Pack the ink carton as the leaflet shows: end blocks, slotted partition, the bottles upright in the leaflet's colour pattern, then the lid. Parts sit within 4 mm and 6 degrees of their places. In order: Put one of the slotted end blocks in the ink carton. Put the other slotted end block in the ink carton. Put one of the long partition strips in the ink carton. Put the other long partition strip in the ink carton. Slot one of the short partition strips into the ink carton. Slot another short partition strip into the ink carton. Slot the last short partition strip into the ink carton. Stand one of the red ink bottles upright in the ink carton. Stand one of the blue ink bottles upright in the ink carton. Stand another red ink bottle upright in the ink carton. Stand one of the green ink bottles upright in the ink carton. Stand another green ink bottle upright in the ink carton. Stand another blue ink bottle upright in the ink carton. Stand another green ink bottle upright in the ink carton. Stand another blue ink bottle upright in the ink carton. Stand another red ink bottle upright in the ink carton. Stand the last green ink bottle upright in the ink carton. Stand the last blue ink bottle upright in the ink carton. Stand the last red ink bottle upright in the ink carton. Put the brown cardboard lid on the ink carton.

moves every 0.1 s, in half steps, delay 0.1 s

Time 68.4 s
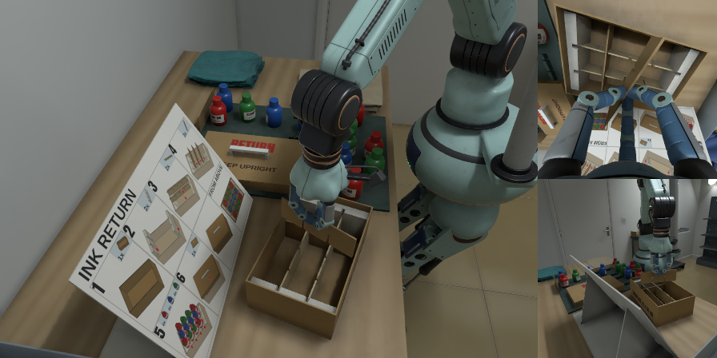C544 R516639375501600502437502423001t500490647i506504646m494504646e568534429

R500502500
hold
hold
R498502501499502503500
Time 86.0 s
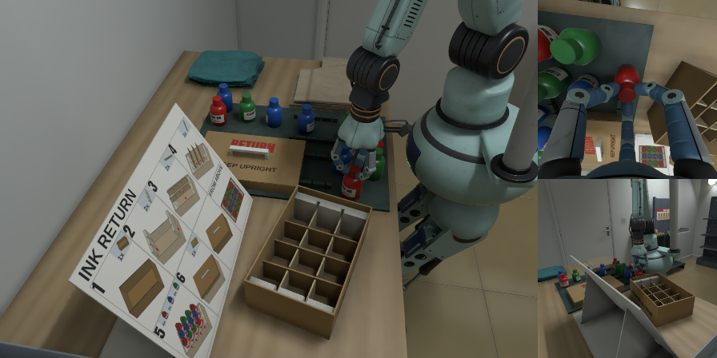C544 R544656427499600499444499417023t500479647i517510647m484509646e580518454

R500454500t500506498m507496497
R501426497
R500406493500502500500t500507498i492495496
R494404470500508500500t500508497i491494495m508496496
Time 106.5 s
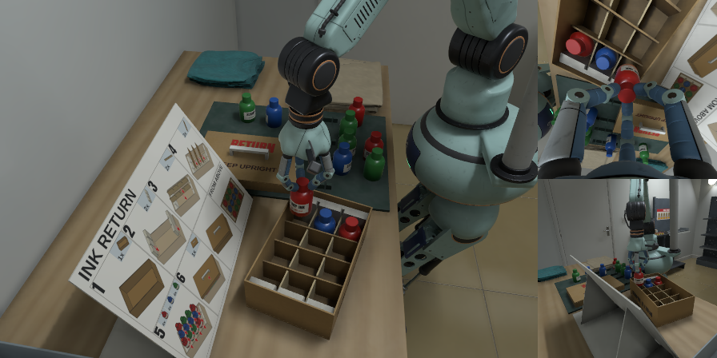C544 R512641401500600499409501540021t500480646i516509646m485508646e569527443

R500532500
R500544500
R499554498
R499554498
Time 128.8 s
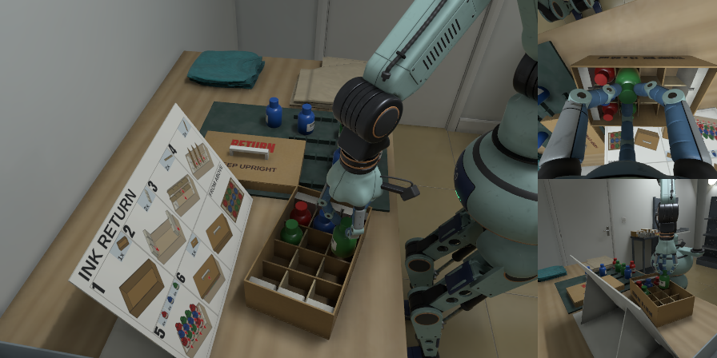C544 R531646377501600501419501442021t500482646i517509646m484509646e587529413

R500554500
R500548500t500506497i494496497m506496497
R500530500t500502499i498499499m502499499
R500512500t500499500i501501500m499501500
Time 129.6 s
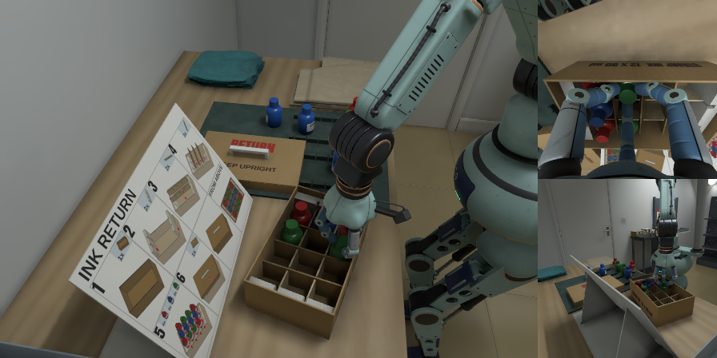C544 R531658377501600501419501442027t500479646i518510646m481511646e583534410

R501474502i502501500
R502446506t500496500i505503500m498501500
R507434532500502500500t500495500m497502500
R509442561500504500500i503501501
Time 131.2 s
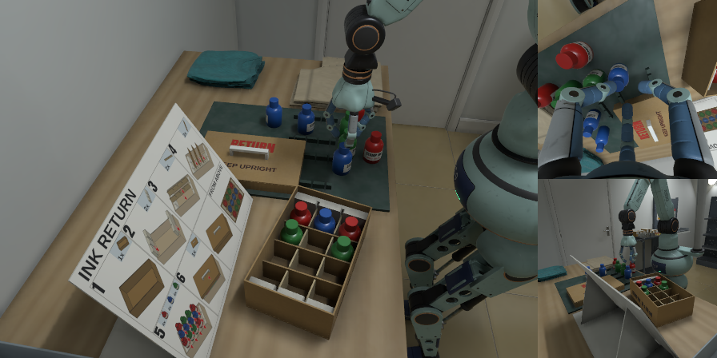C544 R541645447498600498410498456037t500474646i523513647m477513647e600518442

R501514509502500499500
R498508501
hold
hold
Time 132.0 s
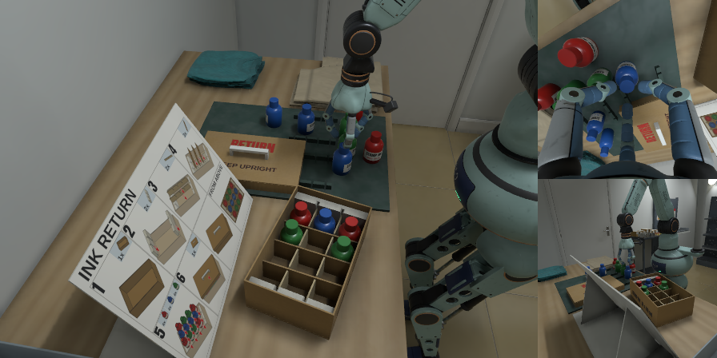C544 R541652450499600500410499456035t500475646i522512647m478513647e596521443

R498534501t500505500i495497500m505497500
R500520500t500505500i495497500m505497500
Rt500503498i495497498m505497498
Rt500506497i492496496m508496496
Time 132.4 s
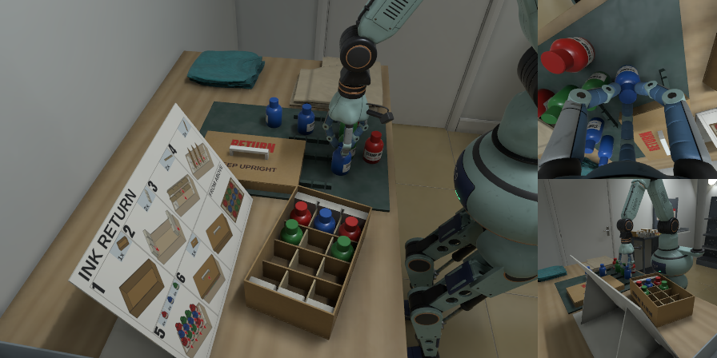C544 R541657450499600500410499457023t500481647i517510647m483510647e592523444

hold
R500496500m507496496
R500474500t500505498
R500448500i492496496
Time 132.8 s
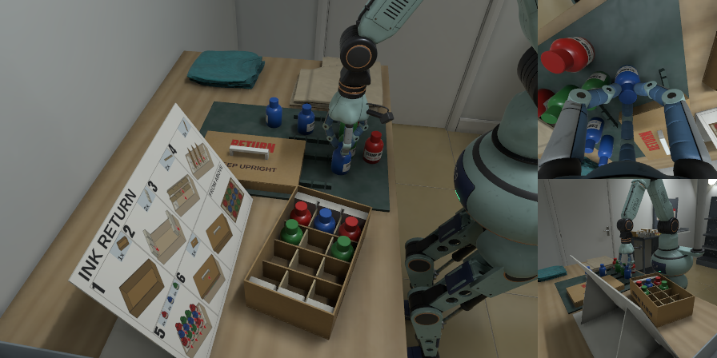C544 R541655450499600500410499457022t500482646i517509646m484509646e594522443

R501420497t500506498
R498400489m508496496
R487404463500502500500t500507497i491495496m510495496
R476422432500506500500i490494495m510495495
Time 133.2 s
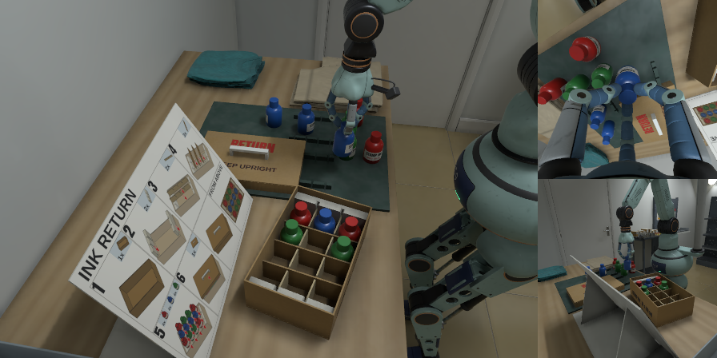C544 R540638448499600500410499457021t500482646i517509646m484509646e604517442

R468456408500508500500
R463482395500508500500t500507497
R462498389500508500500i490495495
R462500386500508500500
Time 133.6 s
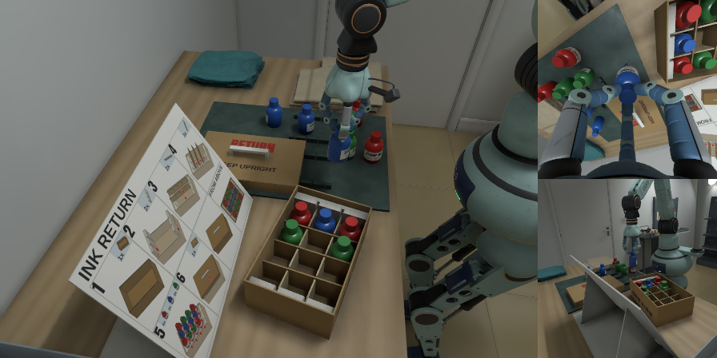C544 R532629424499600501407499463021t500482646i517509646m484509646e604517435

R462500386498508501500
R462500389498508501500
R461502387498508501500
R463502390498508501500
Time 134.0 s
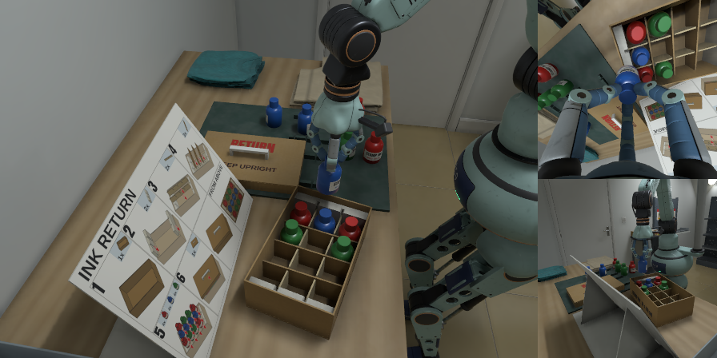C544 R525629402499600501405499468021t500482646i517509646m484509646e597520428

R469506407498506501500
R478510431498504501500
R487514458
R492514481497502499500
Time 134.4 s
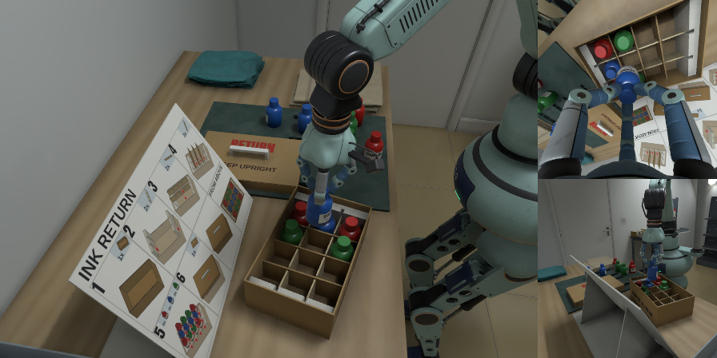C544 R519631384498600501404499472021t500482646i517509646m484509646e588527418

R497512495
R500508500
hold
hold
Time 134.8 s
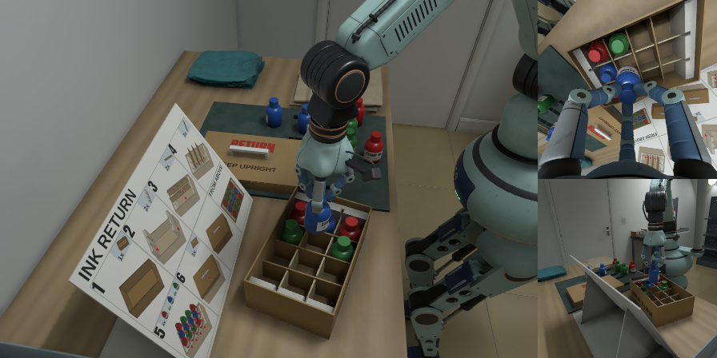C544 R518633383499600500404499472021t500482646i517509646m484509646e587528417

R500500500
hold
R500504500
R503524501499500498500
R504542502498500497500
R503538501
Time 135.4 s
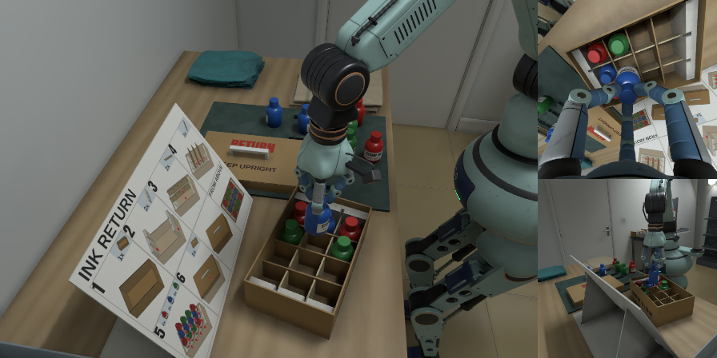C544 R519635383499600499404499472021t500482646i517509646m484509646e587529417

R500526500
R500524500
R500530500
R500544500
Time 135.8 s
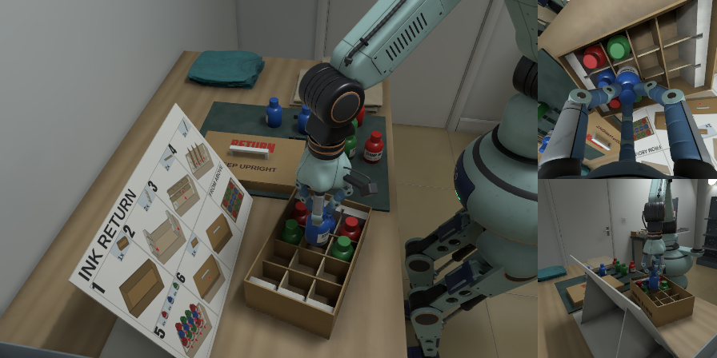C544 R519643383500600499404500472021t500482646i517509646m484509646e583532416

R500556500
R500556500
R500548500t500506498i492496497m507496497
R500530500t500502499i497499499m502499499
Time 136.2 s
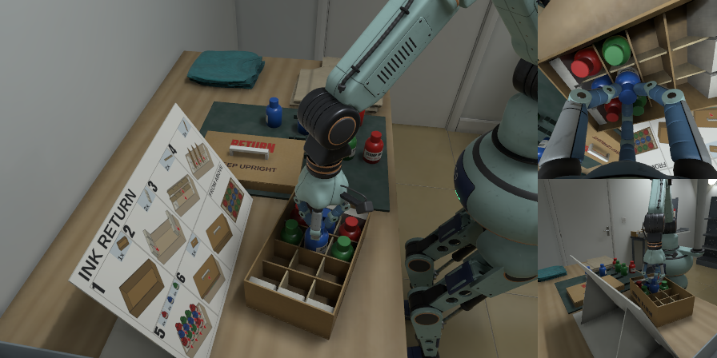C544 R519655383500600499404500472021t500482646i517509646m484509646e578537413

R500512500t500499500i501501500m499501500
Rt500497500i503501500m497502500
Rt500497500
hold
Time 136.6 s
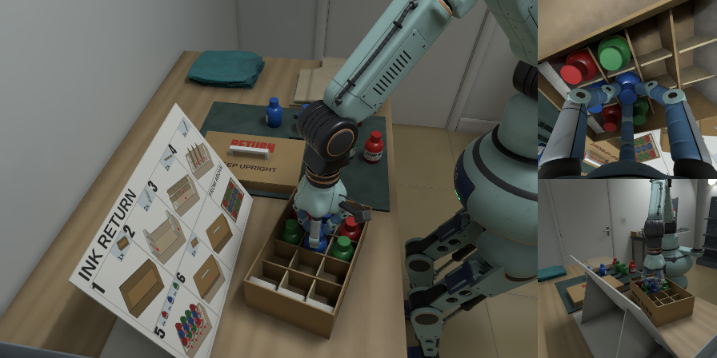C544 R519658383500600499404500472026t500480646i519510647m482511646e578538413

Rt500498500i501501500
R500498500
R500476500m499500500
R501454502t500499500
R505440511
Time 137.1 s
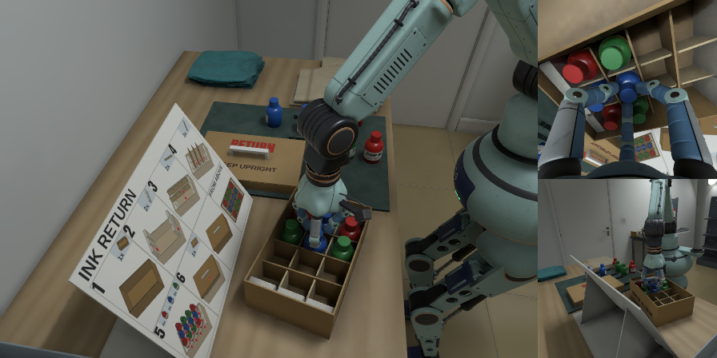C544 R519654383500600499404500472030t500477646i520511647m480511646e580535414

R511442527500498500500t500496500i503502500m497502500
R518462553500496500500
R524486575500496500500
R530496595502494499500
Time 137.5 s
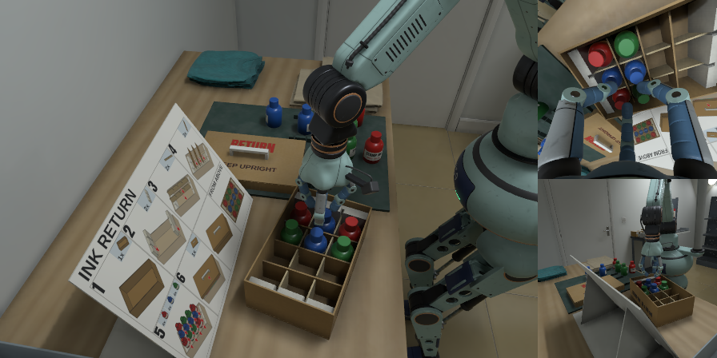C544 R522644391500600499404499471036t500474646i522513647m478513646e586528421

R535500606502494499500
R538500611500494500500
R538500611500492500500
R536500611502492499500
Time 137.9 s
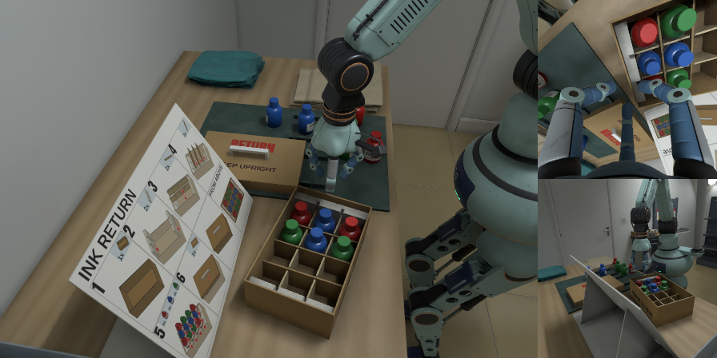C544 R530644414499600498406499466037t500473646i523513647m477513646e594522432

R536502611502494499500
R536502611500494500500
R537500613500494500500
R537500610503494501500
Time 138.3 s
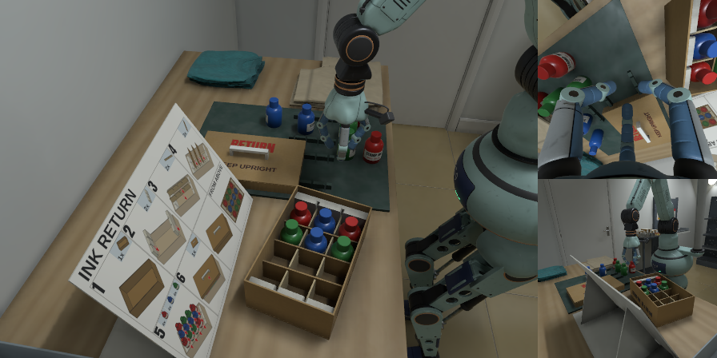C544 R538644439499600498408499461037t500473646i523513647m477513646e599519440

R535500606503494501500
R529504591502494499500
R521510568502496499500
R512514540
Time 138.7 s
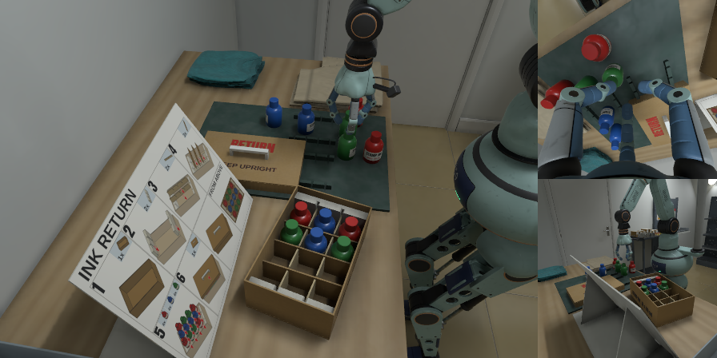C544 R545645460499600498410498457037t500473646i523513647m477513646e602518446

R505516518503498501500
R502514506
R499508503
hold
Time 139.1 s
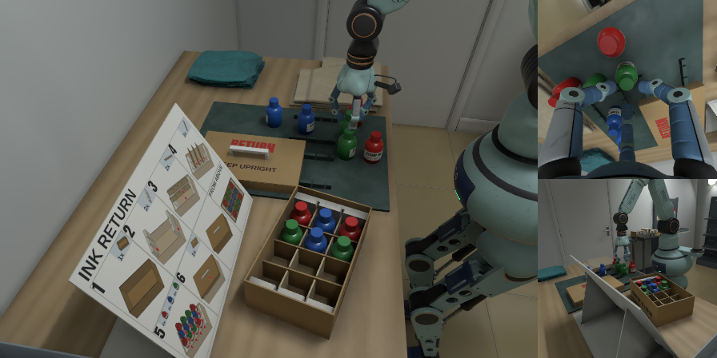C544 R546648464499600499410499456037t500473646i523513647m477513646e601519448

R499500498
hold
hold
R500520500
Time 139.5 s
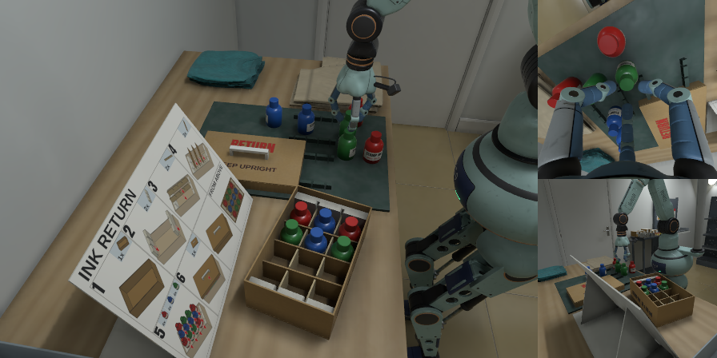C544 R546648464499600500410499456037t500473646i523513647m477513646e601519448

R499538503t500505500i496498500m504498500
R498540501t500510500m508495500
R500530500t500504500i496498500m504498500
R502516499t500505500i496498500m504498500
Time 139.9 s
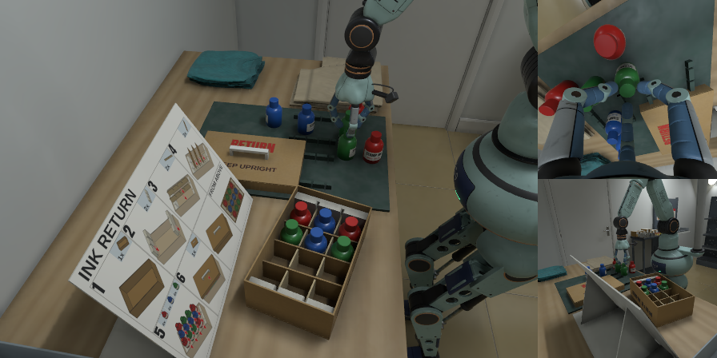C544 R546655464499600499410499456027t500480647i520511647m482511646e595522449

Rt500498500i496498500m503498500
Rt500501499i498499499m502499499
Rt500504498i495497497m505497497
R500496500t500507498i493496496m507496496
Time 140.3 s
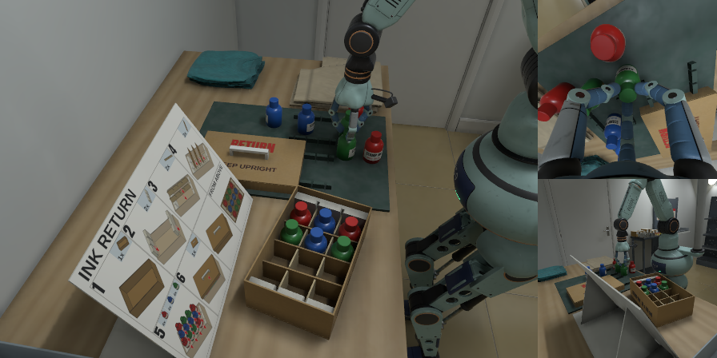C544 R546656464499600500410499456024t500480646i518510647m483509647e595522449

R500474500t500506498m507496497
R500446500i493496497
R499416496m507496497
R497396485t500506497i492496496m508496496
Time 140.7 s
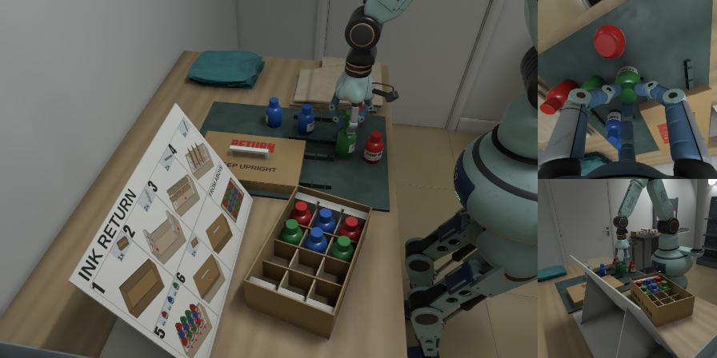C544 R546650464499600500410499456022t500482646i517510646m484509646e599520448

R490404456500498500500t500507497i491495496m509495496
R483426425500496500500i490495495m510495495
R478460399500494500500
R477486386499494498500
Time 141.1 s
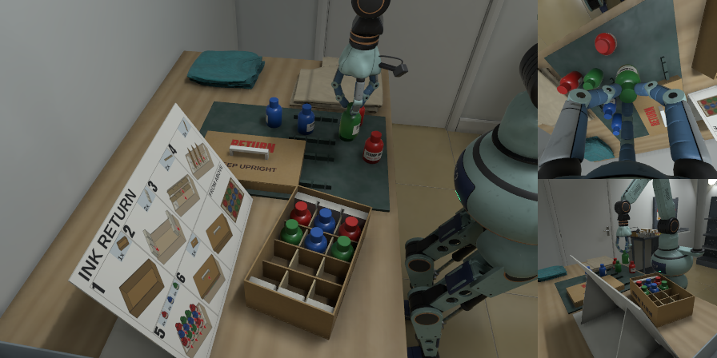C544 R543630452498600500411498454021t500482646i517510646m484509646e613513441

R473498381499494498500
R474502378500494500500
R474504378498494501500
R474502378498494501500
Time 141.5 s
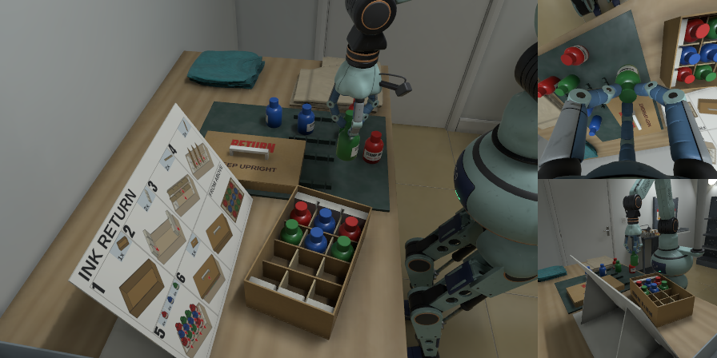C544 R538629426499600501413499451021t500482646i517510646m484509646e608515435

R474502378497494499500
R474502378497494499500
R473502381498494501500
R472502379498492501500
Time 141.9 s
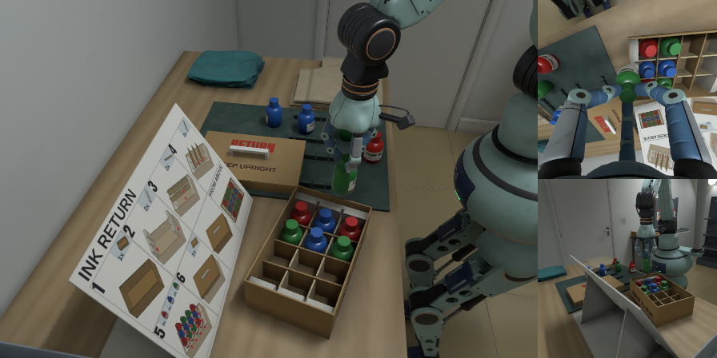C544 R532629400499600500415499447021t500482646i517510646m484509646e600519426

R474502378498494501500
R473504381500494500500
R478506399500494500500
R484510422497496499500
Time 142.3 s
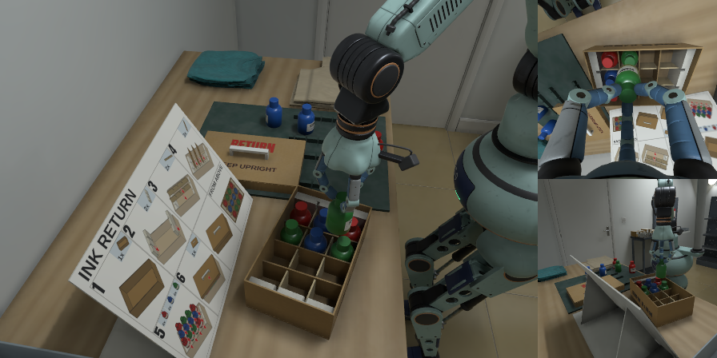C544 R527629377499600501418500443021t500482646i517510646m484509646e593525416

R491514453
R496516479498498501500
R498512494
R499508498
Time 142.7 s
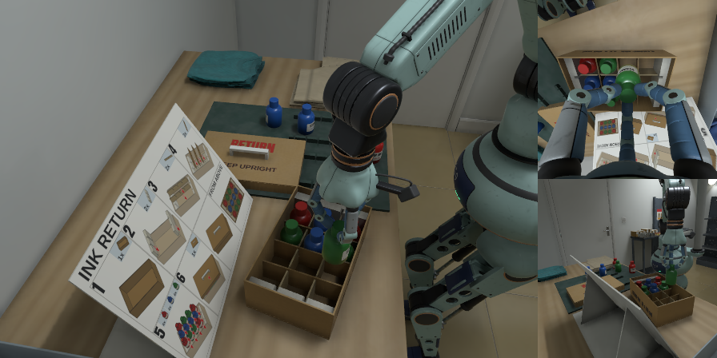C544 R525632365499600500419499441021t500482646i517510646m484509646e589530409

hold
hold
hold
R500502500498500497500
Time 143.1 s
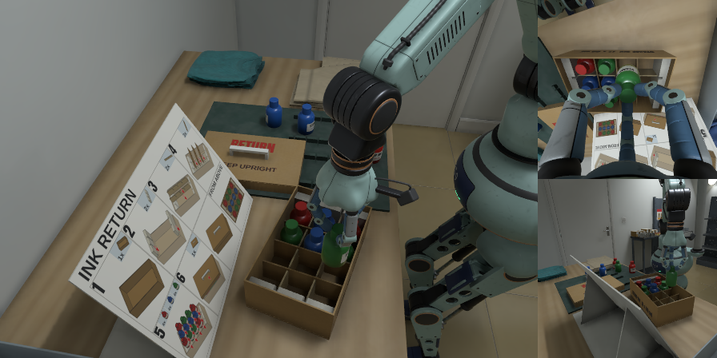C544 R525633365499600500419499441021t500482646i517510646m484509646e589530409

R498506501494500492500
hold
R501506502499500496500
R504522499
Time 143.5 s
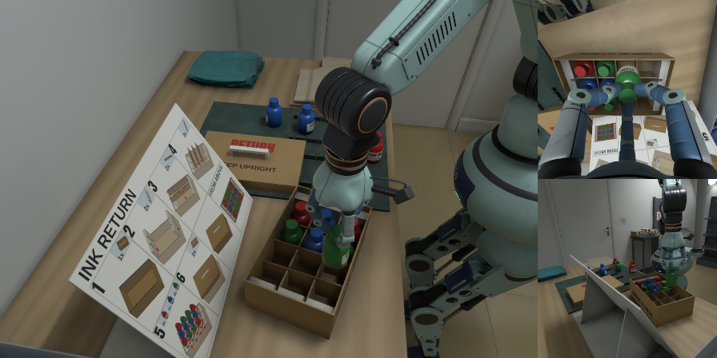C544 R525634365503600498419501441021t500482646i517510646m484509646e587531410

R503540498499500498500
R503536498t500507497i491495497m510496496
R503522501
R503522501
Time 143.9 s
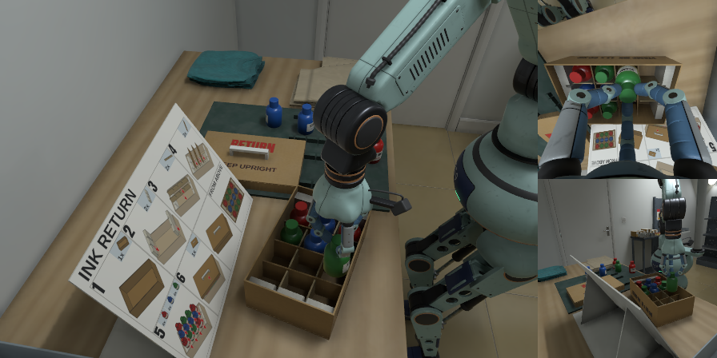C544 R525641365504600497419502441021t500482646i517510646m485509646e585533408

R500532500
R500546500
R500556500i490495495
R500556500
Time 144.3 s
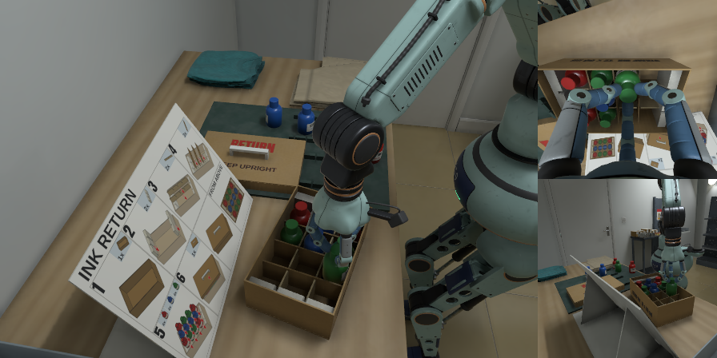C544 R526651365504600497419502441021t500482646i517510647m485509646e581537406

R500546500t500505498i492496497m507497497
R500530500t500502499i497499499m503499499
R500512500t500499500i501501500m499501500
R500504500t500497500i503502500m497502500
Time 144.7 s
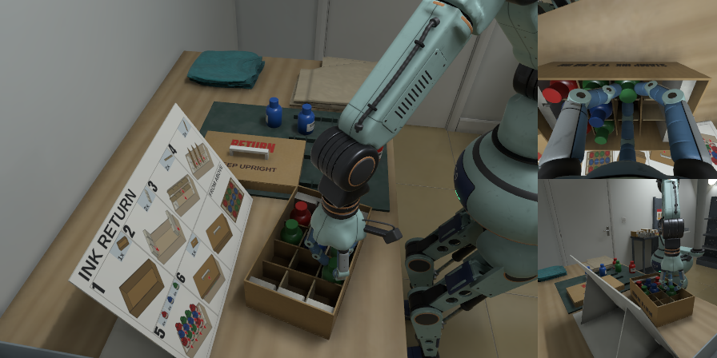C544 R526657365504600497419502441023t500481646i518510647m484510646e579540405

Rt500497500m497502500
Ri502501500
Rt500499500
hold
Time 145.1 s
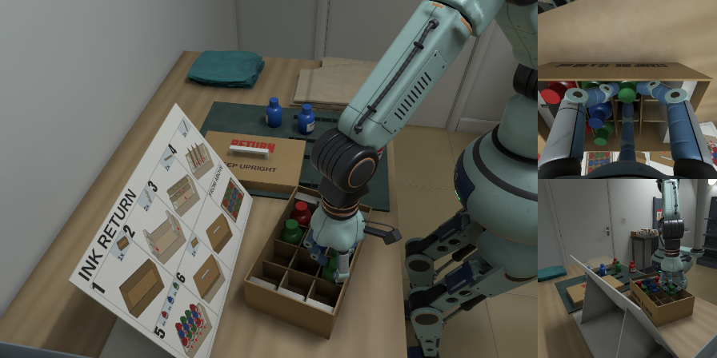C544 R525658365504600497419502441029t500478646i520512647m481511646e579540405

R500494500
R500474500
R499452503
R500440514
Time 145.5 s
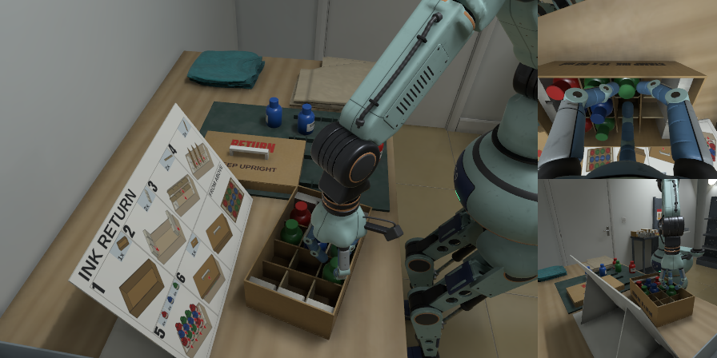C544 R525653365504600497419501441029t500478646i521512647m481512646e581538406

R499442532t500497500i502501500m497502500
R497462557t500496501m496502501
R497484582501500502500i502501500
R497498603
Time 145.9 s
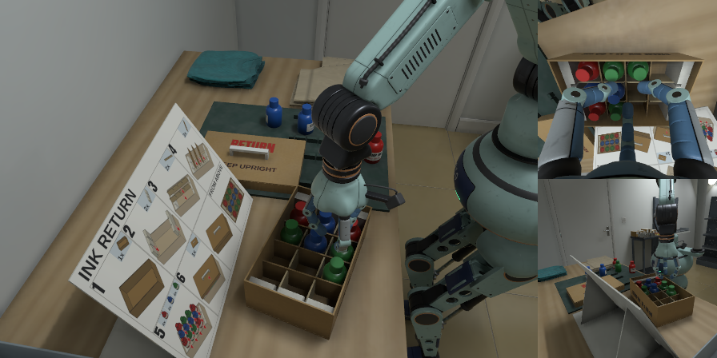C544 R525644376503600497419501441035t500475647i522513647m478513647e585531414

R496500616t500499500m499500500
R495500619
R496500620
R496500620501500502500
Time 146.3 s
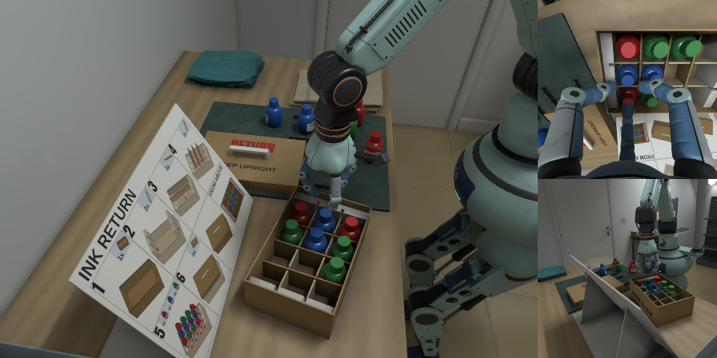C544 R524644402503600497419500441037t500474647i523513647m477513647e587527425

R495500619
R496500620
R495500619503500501500
R495500619504500502500
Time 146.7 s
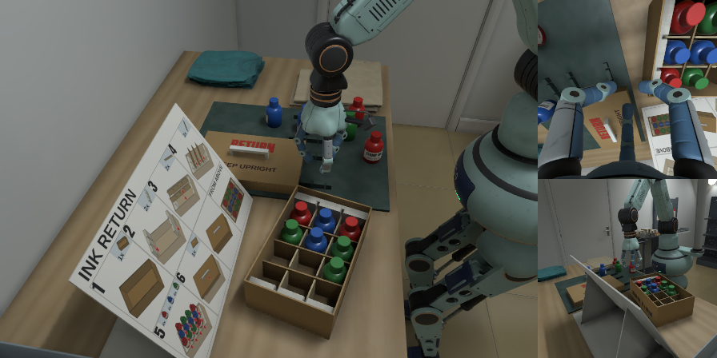C544 R523644428502600497419500441037t500474647i523513647m477513647e589525436

R495500621
R495500619
R493500620501500502500
R495500619
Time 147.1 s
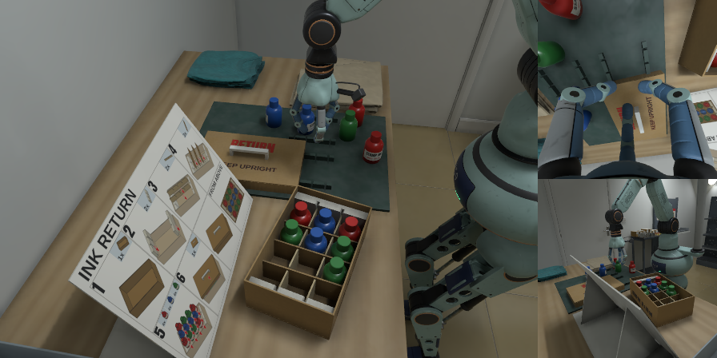C544 R522644455500600498419499441037t500474647i523513647m477513647e588525445

R495500619
R495500619503500501500
R493500615502500503500
R495506597
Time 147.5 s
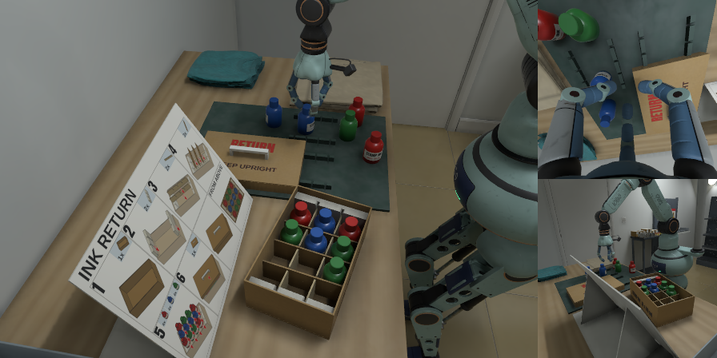C544 R522644481499600498419498441037t500474647i523513647m477513647e587528456

R497510574
R498514544
R499514520
R499512506
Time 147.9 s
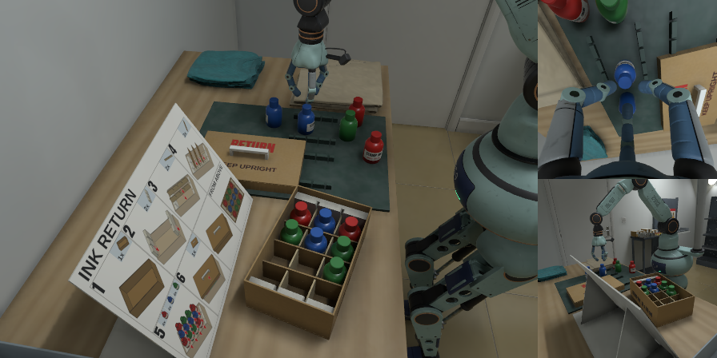C544 R521647492499600499419498441037t500474647i523513647m477513647e584532461

R498508501
hold
hold
hold
R500522500
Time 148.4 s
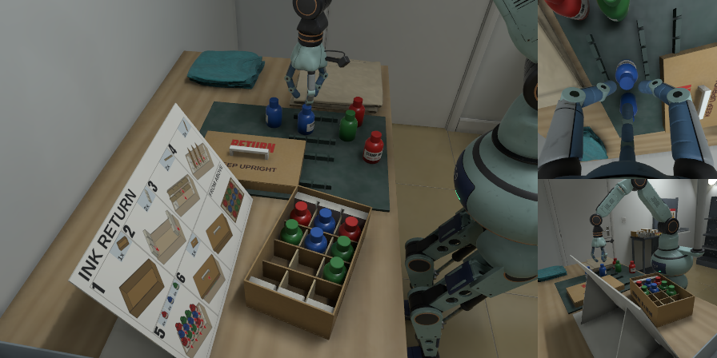C544 R521648492499600499419498441037t500474647i523513647m477513647e584532461

R501542502503502501500t500505500i495497500m505497500
R501544502
R500532500t500505500i495497500
R502520499t500505500i495497500m505497500
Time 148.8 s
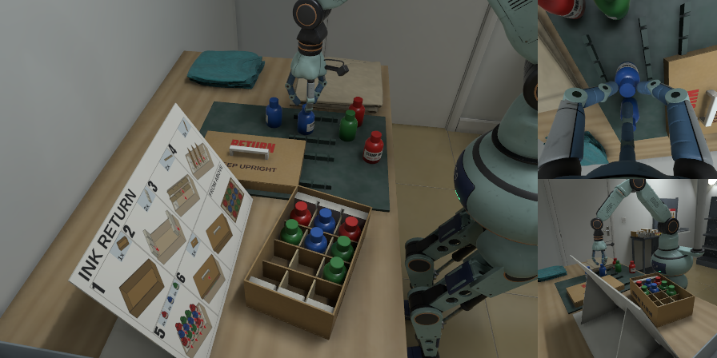C544 R521655492499600500419499442028t500478647i519511647m481511647e581535463

R500506500t500502500i497498499m503498499
Rt500504498i493496497m506496497
hold
R500496500t500505497i493495496m506497497
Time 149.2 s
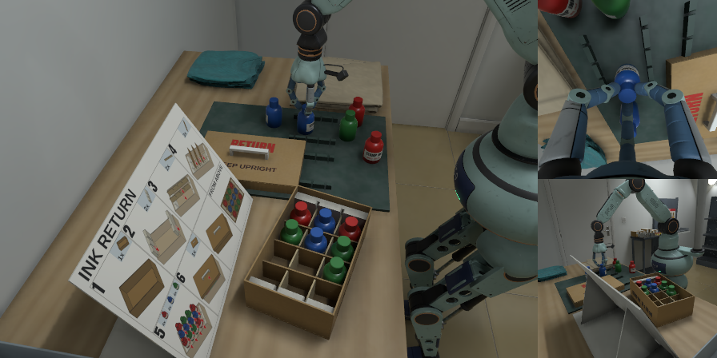C544 R521657492499600500419499442022t500480647i517510647m484509646e580536463

R500472500
R500442500t500505498m505498498
R500410493i494496497
R499392481t500506498i493495496m506497497
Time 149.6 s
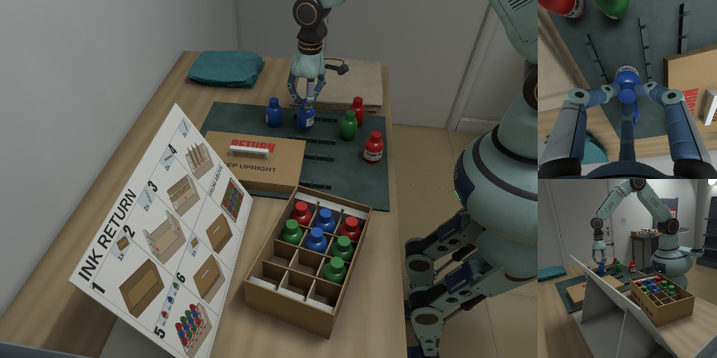C544 R521648492498600500419499442022t500480646i516510646m485508646e585531460

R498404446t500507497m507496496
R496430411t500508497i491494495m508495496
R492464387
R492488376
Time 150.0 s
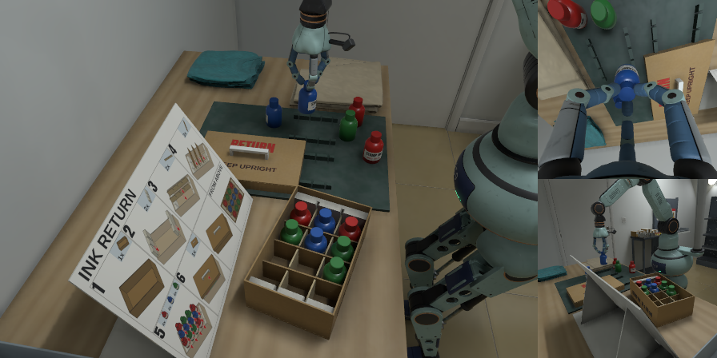C544 R520630478498600501419499442021t500480646i516510646m485508645e593523451

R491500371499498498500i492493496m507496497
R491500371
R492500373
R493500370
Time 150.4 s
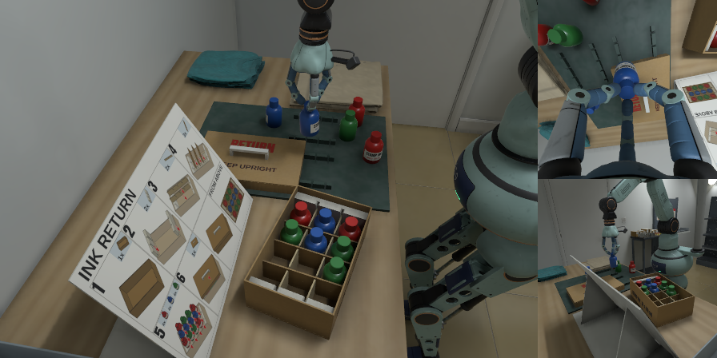C544 R518629454499600501419500441020t500481646i516509646m486508645e594522444

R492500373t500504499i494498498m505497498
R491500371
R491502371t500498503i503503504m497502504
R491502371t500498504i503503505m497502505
